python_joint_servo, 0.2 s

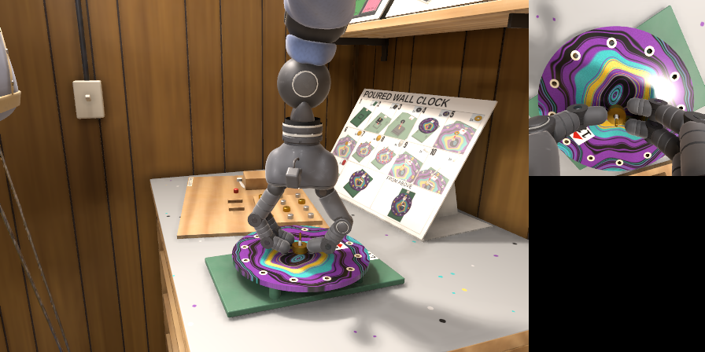R joints 93 45 -116 118 -67 -10 15, 620 -240 45, 0 1 -100, -82 57 0, 24, tips 0 -24 159, 15 22 160, -15 22 160. Torso joints 763. Camera 385 -804 337, 29 92 -27, 95 -30 0
arm.servo_j([1.622, 0.790, -2.032, 2.063, -1.171, -0.167, 0.264])
arm.gripper.move(0.024)
arm.move_thumb(0.000, -0.024, 0.159)
arm.move_index(0.015, 0.022, 0.160)
arm.move_middle(-0.015, 0.022, 0.160)
torso.move(0.763)

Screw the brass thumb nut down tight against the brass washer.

arm.servo_j([1.629, 0.783, -2.056, 2.061, -1.149, -0.175, -0.137])
torso.move(0.770)
